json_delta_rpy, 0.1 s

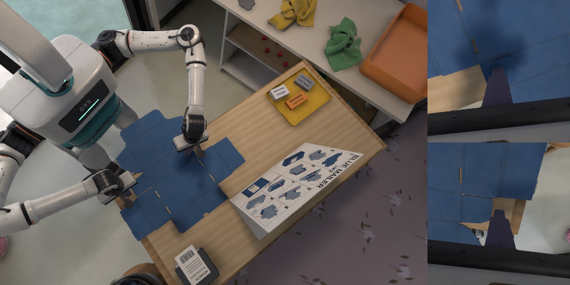R 390 -157 45, 0 0 -100, -32 -95 0, 0. L 480 109 31, -6 -19 -98, -44 -88 19, 0. Base. Camera 698 -98 1113, -13 27 -95, 82 57 5

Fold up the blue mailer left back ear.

{"right": {"position": {"x": 0.5, "y": 0.1, "z": -0.8}}}
